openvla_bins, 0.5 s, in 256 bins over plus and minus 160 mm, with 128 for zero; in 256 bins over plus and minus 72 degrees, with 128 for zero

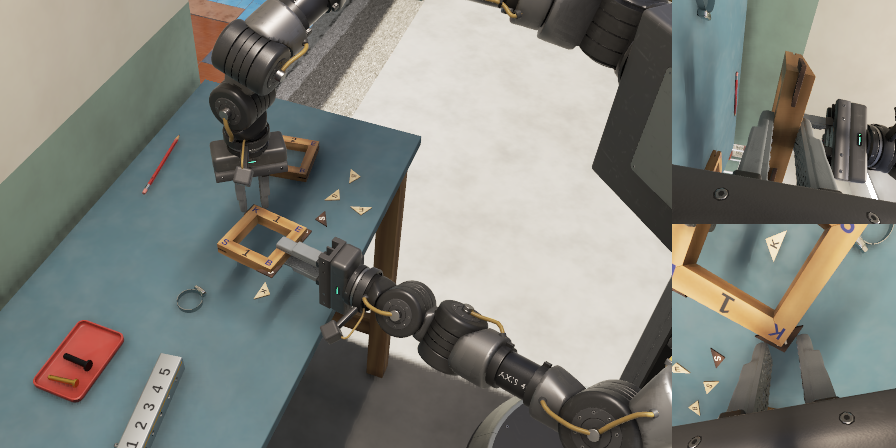R -133 -37 1248, 0 69 73, -97 17 -17, 24. L -76 42 1185, -85 -38 36, 0 -69 -72, 19. Camera 1014, 1 -69 -73

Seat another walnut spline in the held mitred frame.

128 130 127 128 128 128 54 128 128 128 128 128 128 0
